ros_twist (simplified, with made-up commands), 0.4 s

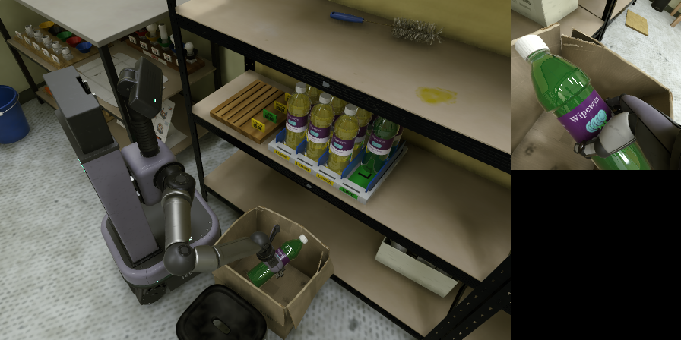R 274 -443 275, 24 43 -87, 11 -90 -42, 58, tips 12 7 105, 17 77 106, 3 78 106, -10 79 102. Base. Camera -167 -947 1521, 39 55 -74, 82 -58 0

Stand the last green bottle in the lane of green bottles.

twist: {linear: {x: -0.008, y: -0.026, z: 0.167}, angular: {x: -0.12, y: 0.18, z: 0.43}}
gripper: {position: 0.043}
thumb: {thumb_x: 0.000, thumb_y: 0.000, thumb_z: 0.000}
index: {index_x: 0.000, index_y: 0.000, index_z: 0.000}
middle: {middle_x: 0.000, middle_y: 0.000, middle_z: 0.000}
ring: {ring_x: 0.000, ring_y: 0.000, ring_z: 0.000}
cmd_vel: {linear: {x: 0.000, y: 0.000}, angular: {z: 0.000}}
